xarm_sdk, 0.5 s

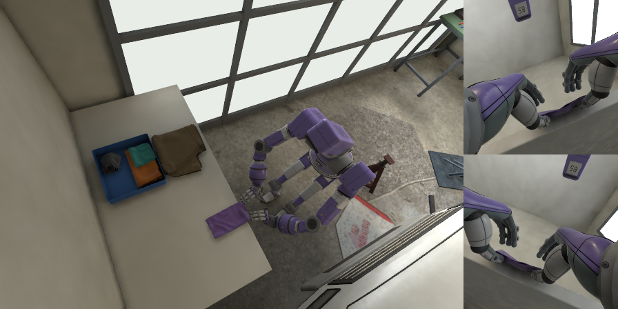R 525 -64 11, 98 16 13, -13 2 99, 29, tips 15 24 124, 21 68 125, 4 69 125, -13 68 122. L 538 19 11, 88 -45 12, 13 -1 -99, 30, tips 15 -24 124, 21 -69 125, 4 -70 125, -13 -68 122. Base. Camera 1024 151 1469, -37 -31 -87, -81 56 15
right.set_servo_cartesian([525.5, -63.5, 11.2, 82.7, 2.4, 99.2])
right.set_gripper_position(258)
right.move_thumb(15.4, 24.4, 124.3)
right.move_index(21.2, 67.8, 125.4)
right.move_middle(4.0, 69.2, 125.3)
right.move_ring(-12.6, 68.3, 121.9)
left.set_servo_cartesian([537.6, 19.3, 10.6, -82.9, 2.7, -116.6])
left.set_gripper_position(270)
left.move_thumb(15.3, -24.1, 124.2)
left.move_index(20.8, -69.0, 125.3)
left.move_middle(4.1, -70.1, 125.3)
left.move_ring(-12.8, -67.9, 122.0)
base.move(0.0, 0.0, 0.0)

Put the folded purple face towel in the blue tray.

right.set_servo_cartesian([536.2, -64.7, 23.3, 82.9, 2.3, 99.2])
right.set_gripper_position(131)
right.move_thumb(15.5, 31.9, 124.4)
right.move_index(21.2, 61.5, 125.5)
right.move_middle(4.1, 61.4, 125.4)
right.move_ring(-12.6, 62.0, 121.9)
left.set_servo_cartesian([547.7, 19.8, 22.1, -83.4, 2.5, -116.6])
left.set_gripper_position(133)
left.move_thumb(15.4, -31.7, 124.3)
left.move_index(20.8, -61.4, 125.3)
left.move_middle(4.1, -62.1, 125.3)
left.move_ring(-12.8, -61.7, 122.0)
